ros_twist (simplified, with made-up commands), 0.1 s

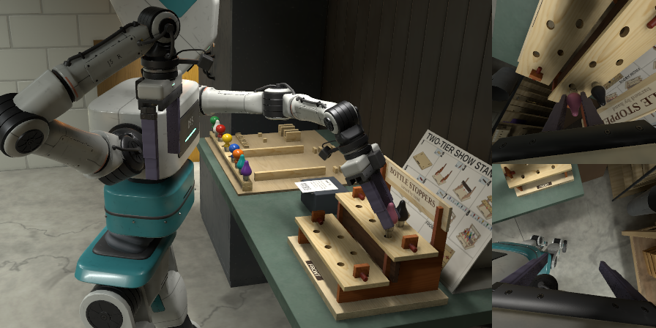R 179 -320 372, 0 0 -100, 0 -100 0, 128. L 646 -118 188, 50 -17 -85, 37 93 4, 34. Base. Camera 504 -1326 786, -15 92 -37, 99 17 2

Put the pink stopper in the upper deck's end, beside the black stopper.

right_twist: {linear: {x: 0.000, y: 0.000, z: 0.000}, angular: {x: 0.00, y: 0.00, z: 0.00}}
right_gripper: {position: 0.128}
left_twist: {linear: {x: 0.001, y: 0.000, z: -0.045}, angular: {x: 0.00, y: 0.00, z: 0.00}}
left_gripper: {position: 0.024}
cmd_vel: {linear: {x: 0.000, y: 0.000}, angular: {z: 0.00}}
